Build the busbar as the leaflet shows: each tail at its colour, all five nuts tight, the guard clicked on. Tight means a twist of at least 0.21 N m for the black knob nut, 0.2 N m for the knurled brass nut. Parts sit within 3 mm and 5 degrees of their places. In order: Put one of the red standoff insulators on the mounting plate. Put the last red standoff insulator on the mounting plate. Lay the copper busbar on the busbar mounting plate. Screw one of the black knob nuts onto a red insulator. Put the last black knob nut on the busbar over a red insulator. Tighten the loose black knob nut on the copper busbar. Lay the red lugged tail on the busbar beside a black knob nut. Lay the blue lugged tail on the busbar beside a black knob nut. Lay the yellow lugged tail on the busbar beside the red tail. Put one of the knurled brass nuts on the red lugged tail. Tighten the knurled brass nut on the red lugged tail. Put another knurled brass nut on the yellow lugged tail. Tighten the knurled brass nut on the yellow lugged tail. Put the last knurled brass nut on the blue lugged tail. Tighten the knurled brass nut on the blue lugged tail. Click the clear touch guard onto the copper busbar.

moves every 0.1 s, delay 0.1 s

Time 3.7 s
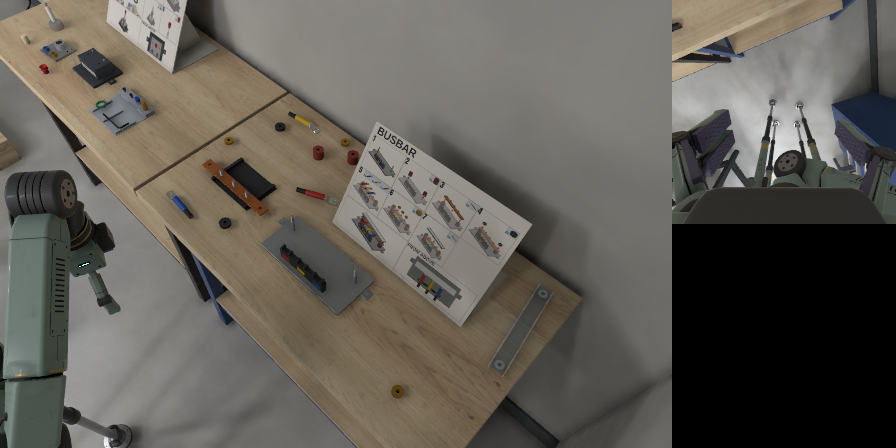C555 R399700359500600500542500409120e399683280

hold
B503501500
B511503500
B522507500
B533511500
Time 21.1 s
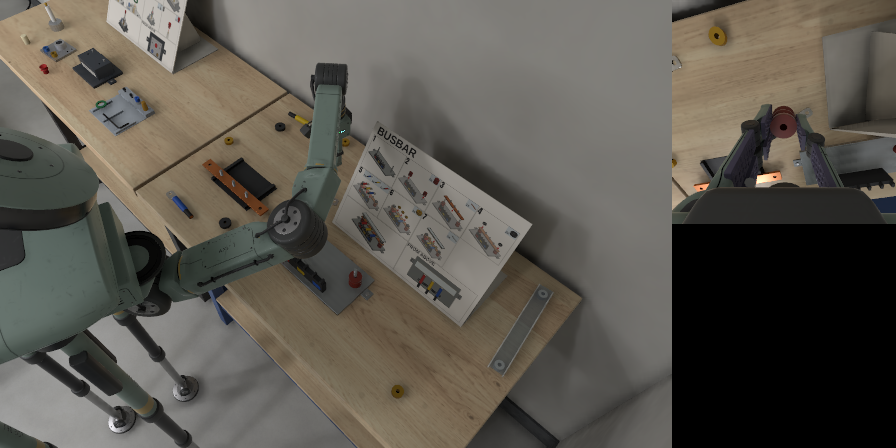C555 R500743471501600500554500416030e484702387

R466500448499491501500e497500446
R467501448499492502500e494501448
R468501450499492502500e492502452
R470502455499492502500
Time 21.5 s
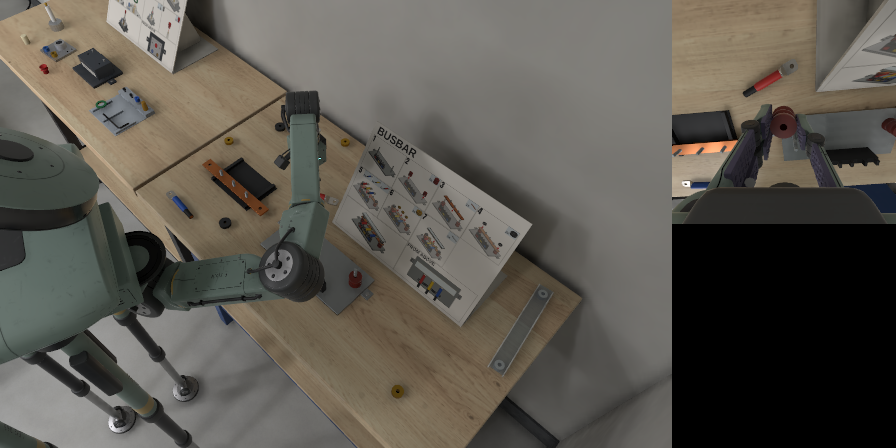C555 R485743448501600500564500423030e482700362

R476505464499493501500
R484508476
R491508487
hold
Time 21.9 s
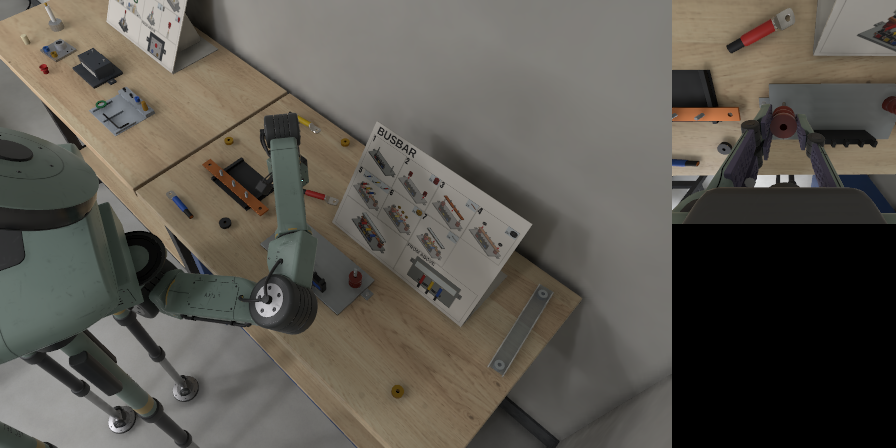C555 R476745435501600500570499429030e479703347

R500501499500500501500
R500500500
hold
R500501500
R500505500
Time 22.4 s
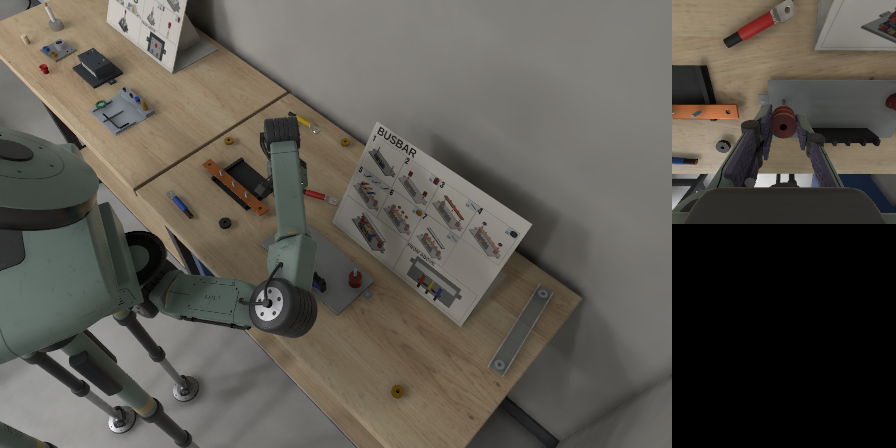C555 R475746434500600500570500429030e479704346

R500510500
R500515500
R499517499
R499516498
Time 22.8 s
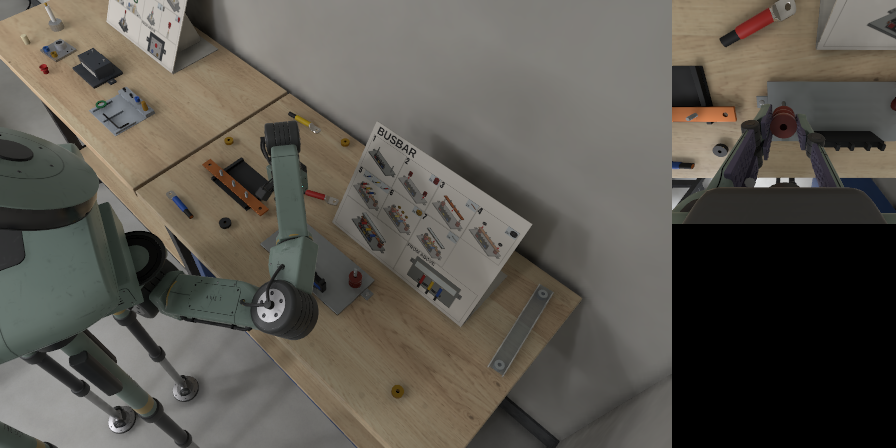C555 R475751434500600500570500429030e480707345

R500512500
R502506502
R502503502
R500503501
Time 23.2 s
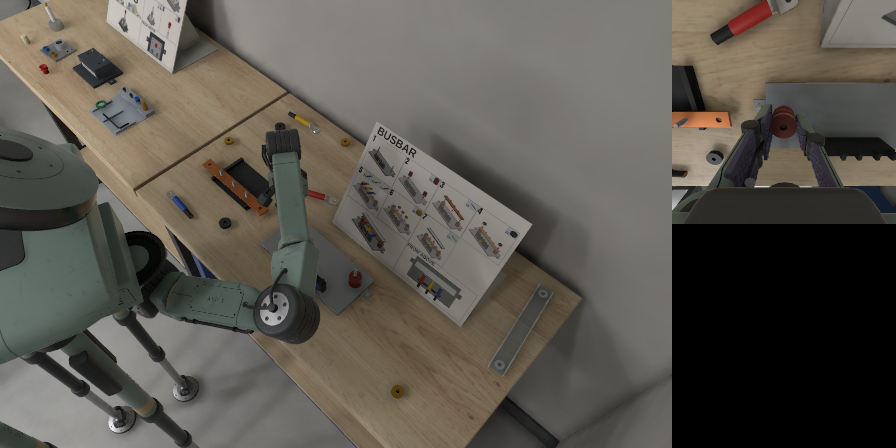C555 R475754434500600500570500429030e480708345

R499500499
hold
R500500500
hold
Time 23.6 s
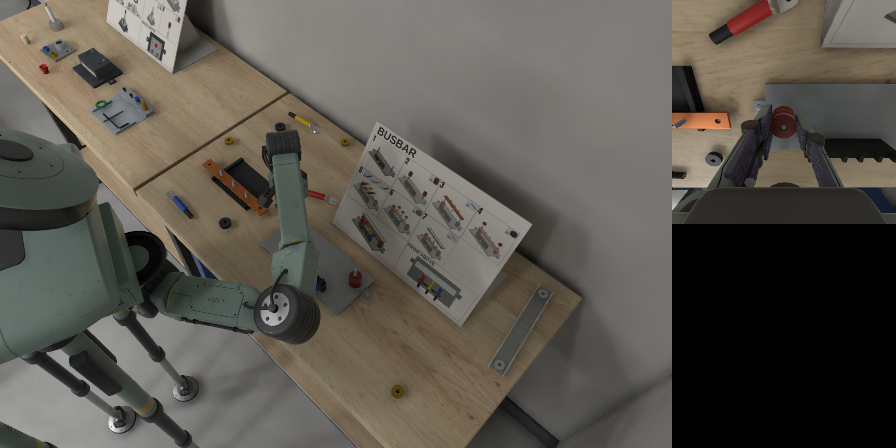C555 R475755434500600500570500429030e480708345

hold
R500509500
R500518500
R500520500
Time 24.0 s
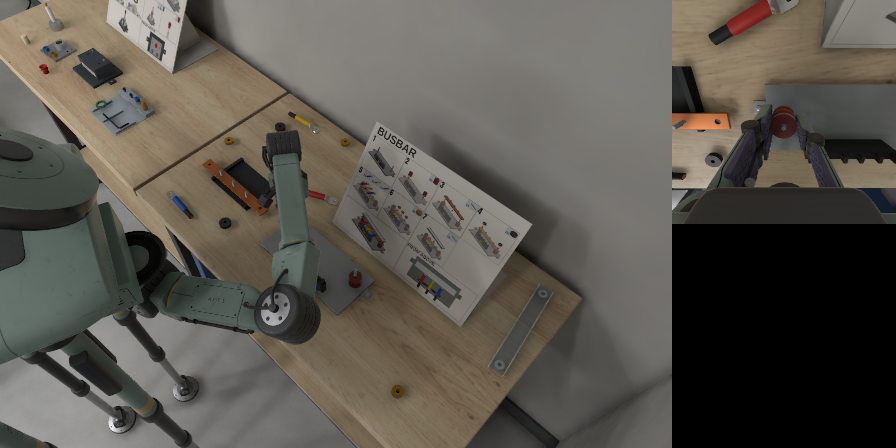C555 R475756434500600500570500429030e481709345

R500516500
R500509499
R500503500
Re499497499
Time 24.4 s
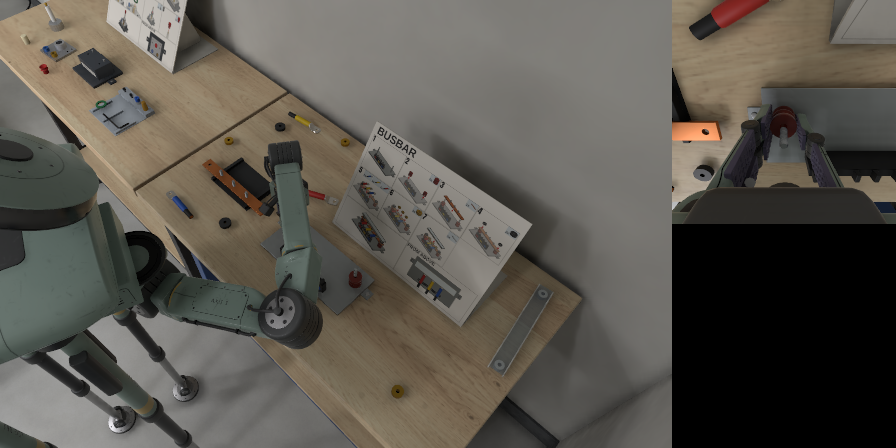C555 R475763434500600500570500429030e482712345

hold
hold
R500501500500500500514
hold
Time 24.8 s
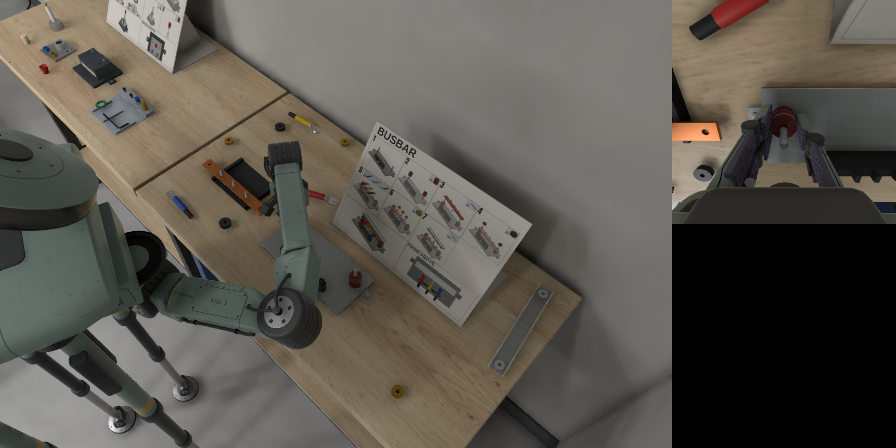C555 R475763434500600500570500429030e481711345

hold
hold
hold
hold
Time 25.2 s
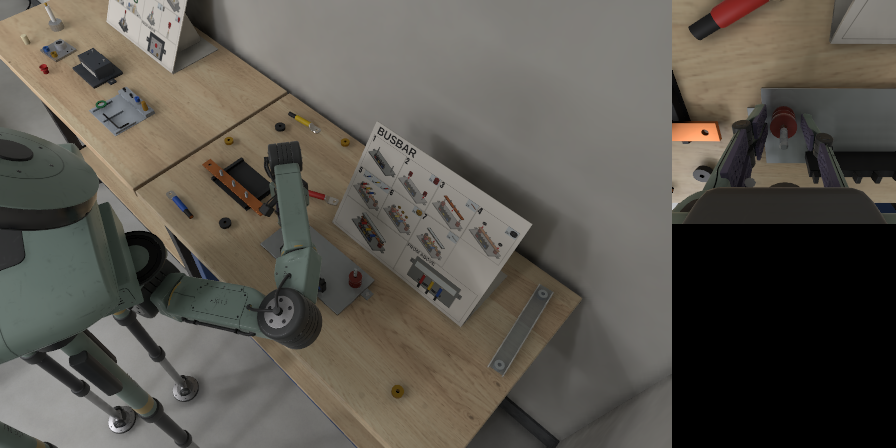C555 R475764434500600500570500429044e481711345

R500497500
R500485500
R499472501
R494462505500503500500
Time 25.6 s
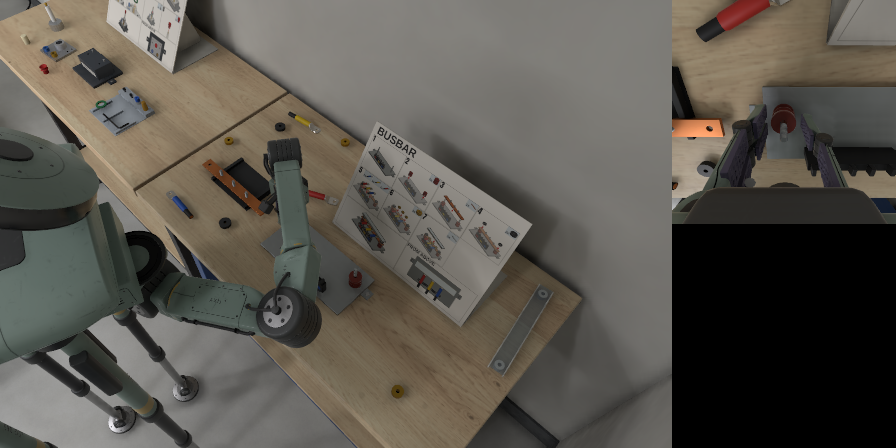C555 R475759434500600500570500429044e481710345

R486461511500509500500
R475473520500524500500
R466489528500540500500e500479531
R460498533500547500500e508493541
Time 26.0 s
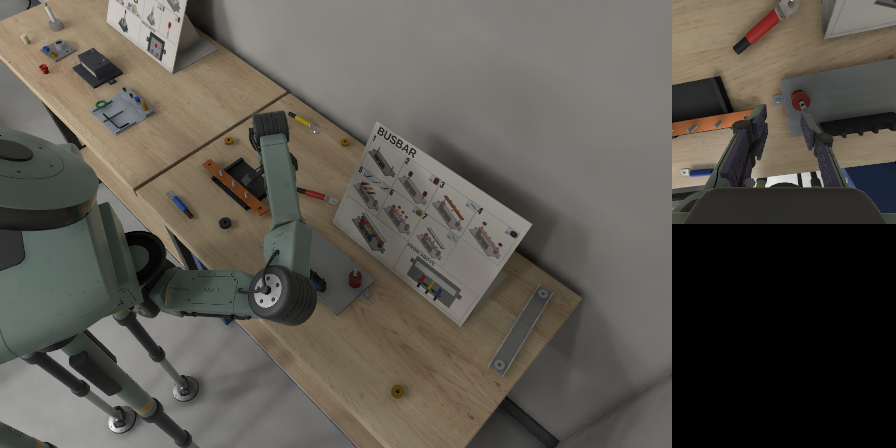C555 R467746441500600500550500413044e479700350

R457500536500547500500e513505550
R457501535500547501500e511507553
R457502535501548501500e507506553
R462504531501548500500e503507549
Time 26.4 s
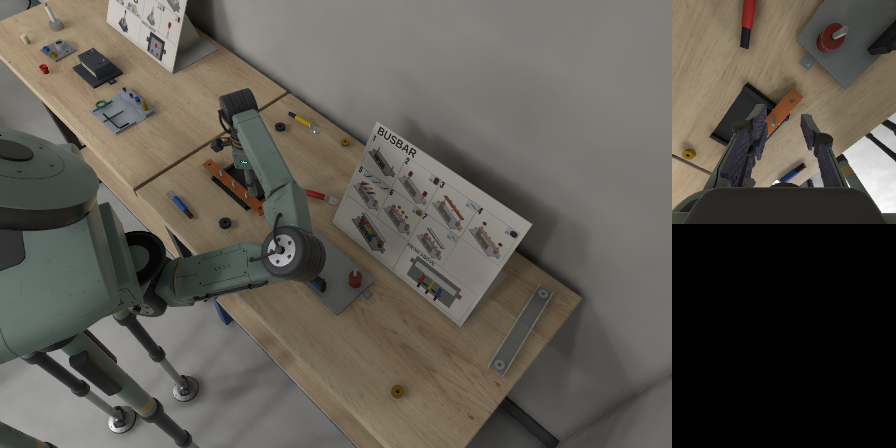C555 R449746456500600499480499402044e483699371

R467508527501546500500e499504541
R472516523501533500500e500510537
R478522518500516500500e502514530
R487522511500506501500e502513518
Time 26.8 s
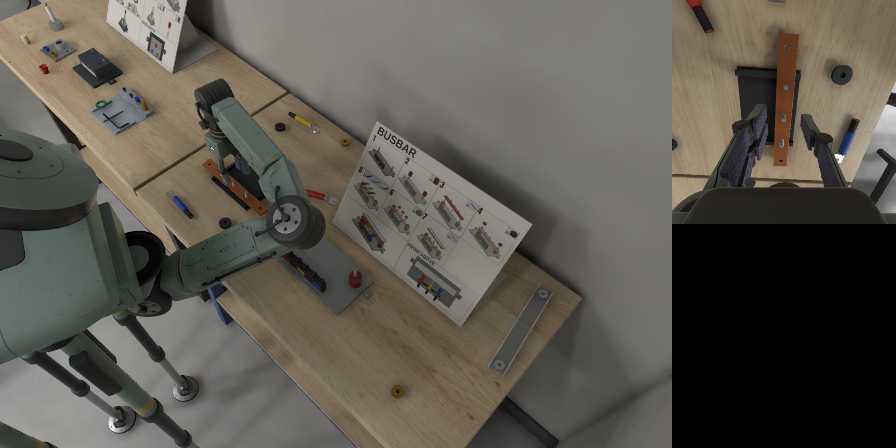C555 R435751467501600499432500427044e483702391

R494518505
R499511500
R500504500
R500500500501500500500
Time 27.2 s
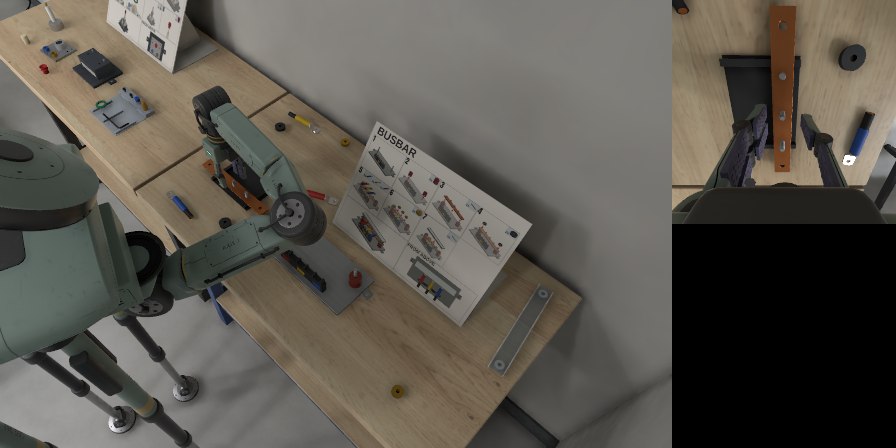C555 R433757469500600499429499429044e484706396

hold
R500501500
R500510500
R501519500
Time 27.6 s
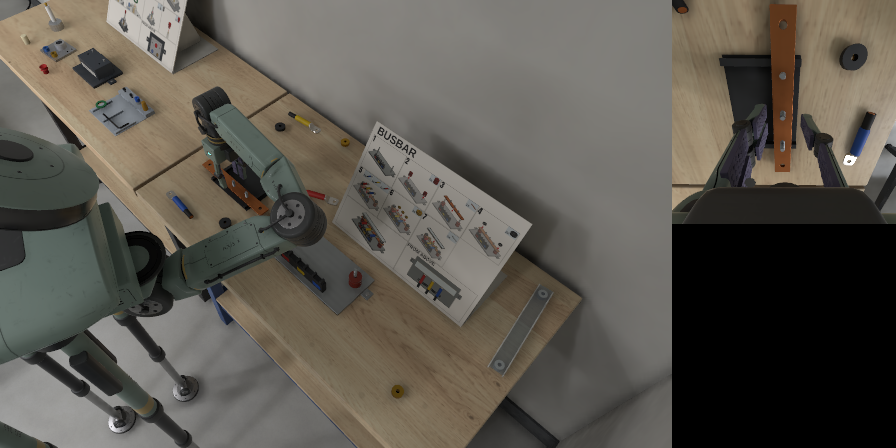C555 R433758470500600500429500430044e484706396

R501521501
R501517501500501500500
R500510500
hold
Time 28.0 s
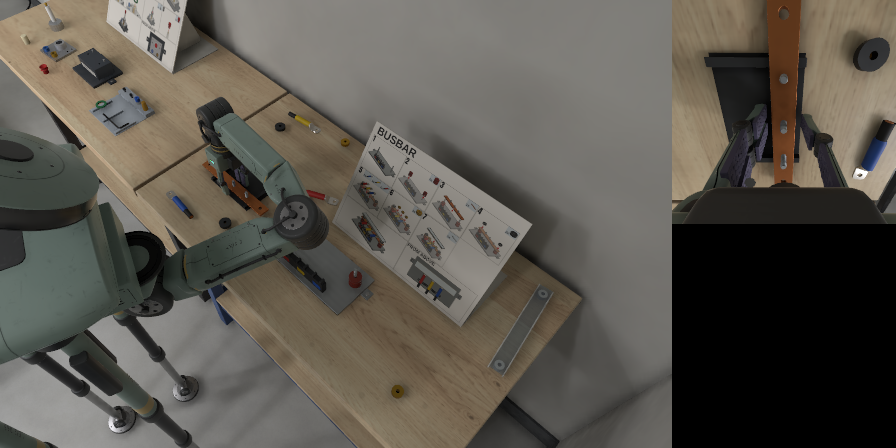C555 R433766470500600500429500430044e485709396

hold
R500500500500500500474
hold
hold
hold
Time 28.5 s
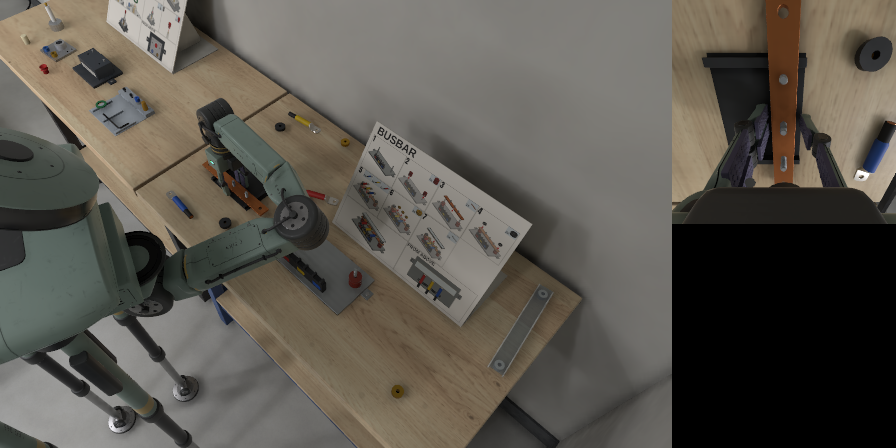C555 R433766470500600500428500430037e485709396

hold
hold
hold
hold
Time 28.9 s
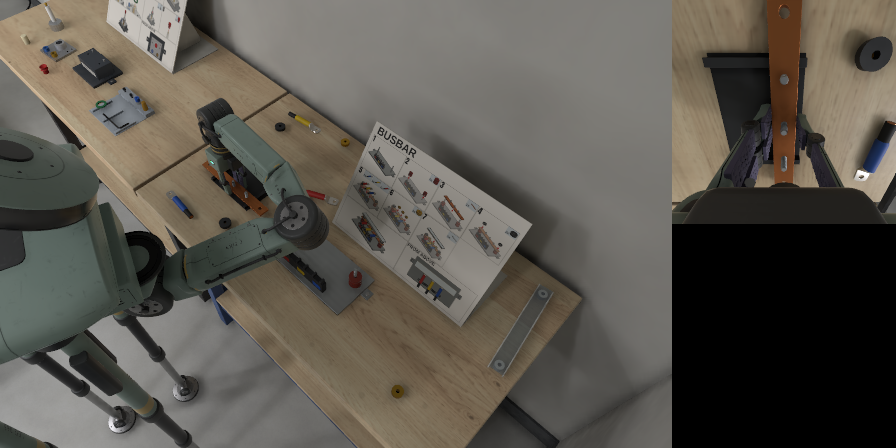C555 R433766470500600500428500430030e485709396

R500498500
R500485500
R501469499
R510458491
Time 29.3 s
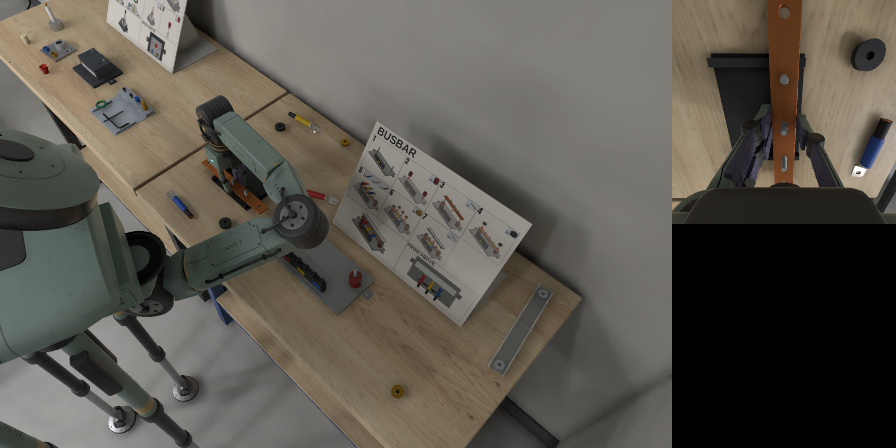C555 R433762470500600500429500430030e485708396

R520455482
R531466473
R539480466
R543492462
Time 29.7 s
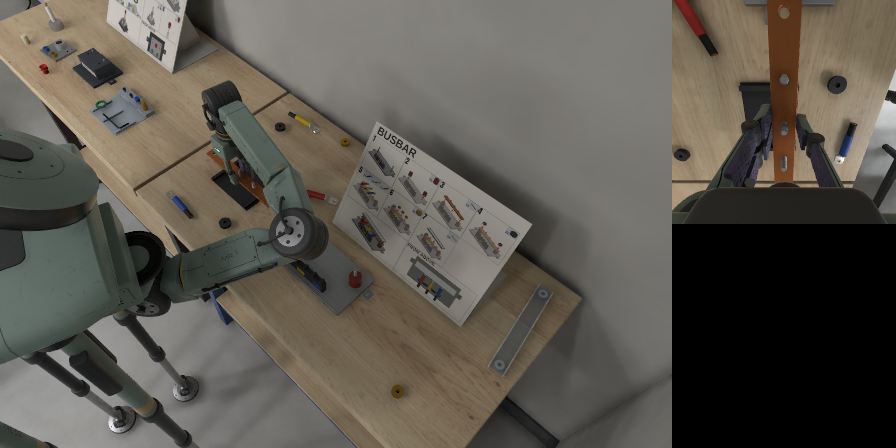C555 R443747461500600501429500430030e485704385

R545497461
R545499461e497507446
R544499461e491501447
R543499461e485495448
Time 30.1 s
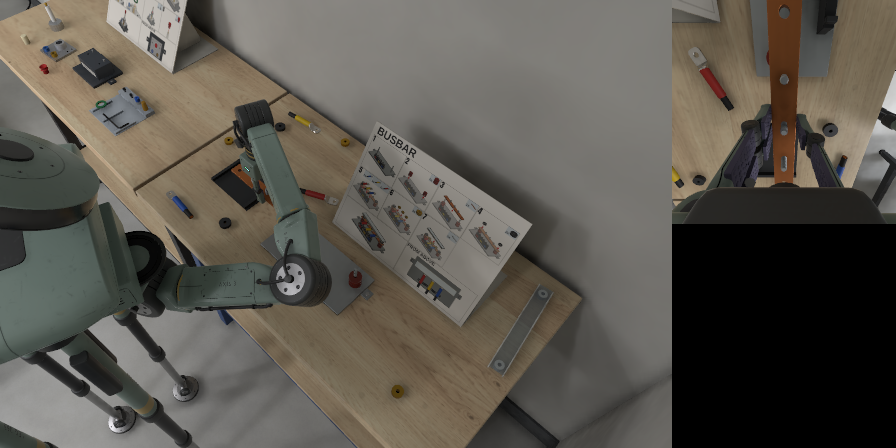C555 R462745444500600500429500430030e486709362

R544499461e484498453
R544499462e483499458
R543499462e480495462
R541501464e483500468
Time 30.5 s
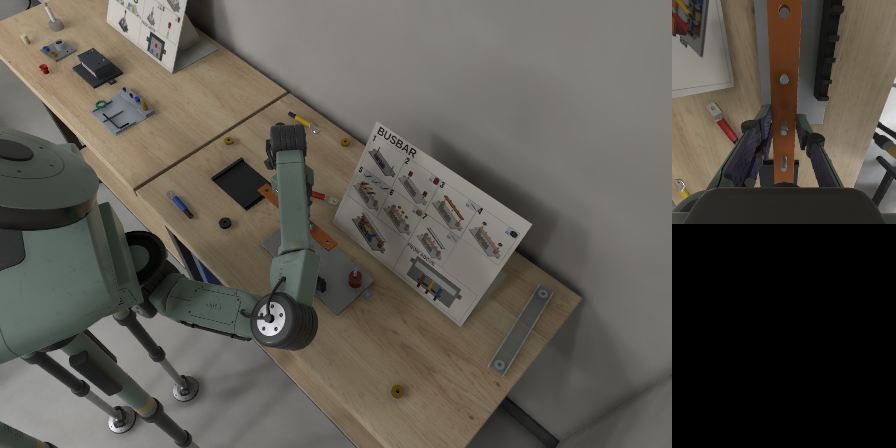C555 R481746427500600500429500430030e479709342

R534503470e491508479
R524507479e494508484
R513509488e494500490
R505506496e495496494
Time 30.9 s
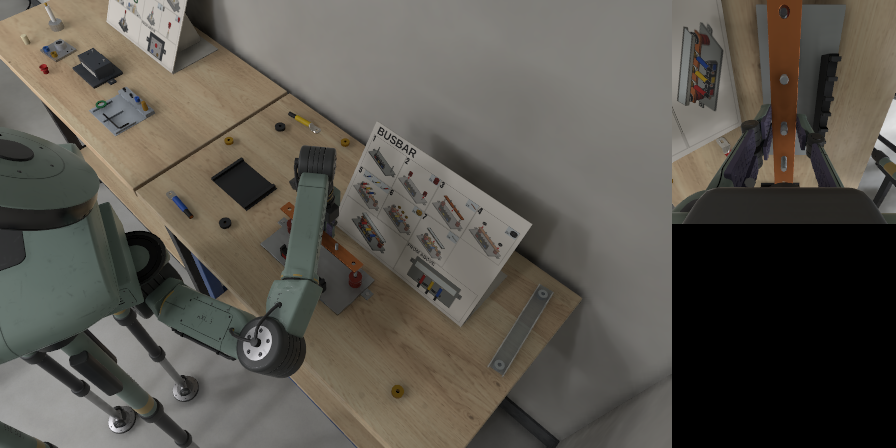C555 R494748415500600500429500430030e474711331

R502502499
R500499500
hold
hold
hold
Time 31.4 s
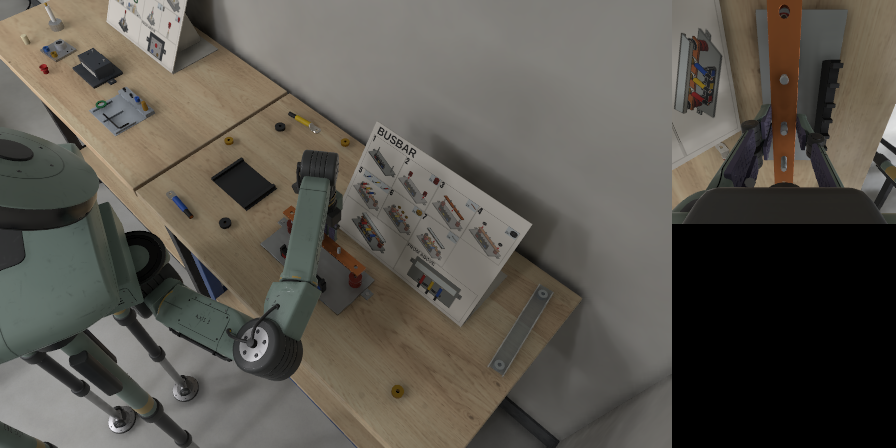C555 R495749414500600500428500430030e472710330

R500502501
R500505501
R499505501
R499502501
R500501499
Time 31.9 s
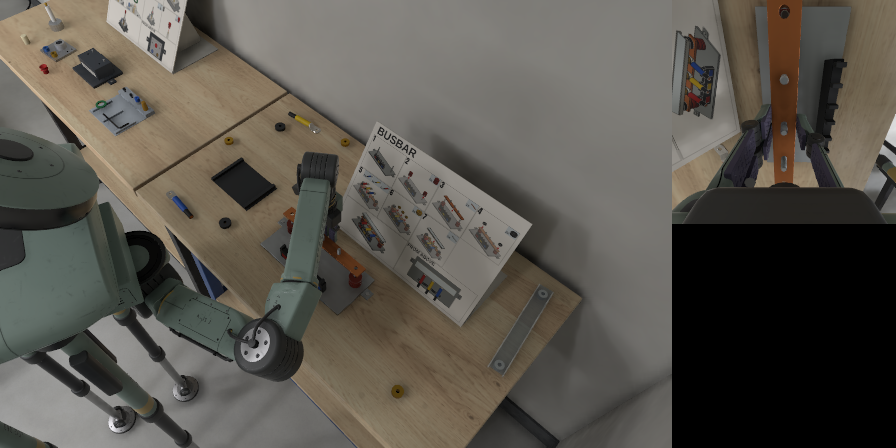C555 R495751415500600500428500430030e473711330

R500501498
R500506499
R500511501
R500513502
